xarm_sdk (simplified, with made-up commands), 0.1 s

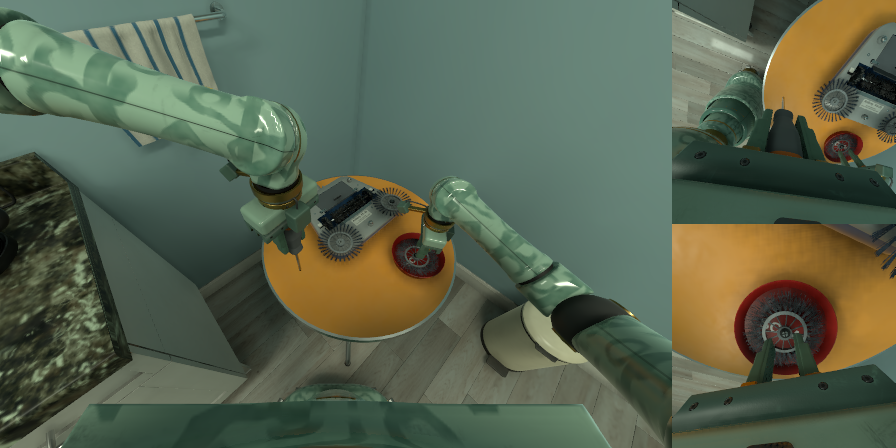R 486 -239 793, 0 1 -100, 96 -27 0, 27. L 388 84 985, 1 2 -100, 77 -64 -1, 32. Base. Head 0 52. Camera 154 0 1334, 61 0 -79, 0 -100 0
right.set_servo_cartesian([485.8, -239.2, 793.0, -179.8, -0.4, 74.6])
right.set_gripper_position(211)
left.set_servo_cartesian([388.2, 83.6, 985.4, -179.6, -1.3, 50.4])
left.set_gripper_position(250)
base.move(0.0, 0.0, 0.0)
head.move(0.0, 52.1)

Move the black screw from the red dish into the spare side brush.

right.set_servo_cartesian([484.9, -239.7, 785.6, -180.0, -0.6, 74.6])
left.set_servo_cartesian([387.8, 83.5, 985.8, -179.6, -1.3, 50.4])
left.set_gripper_position(0)
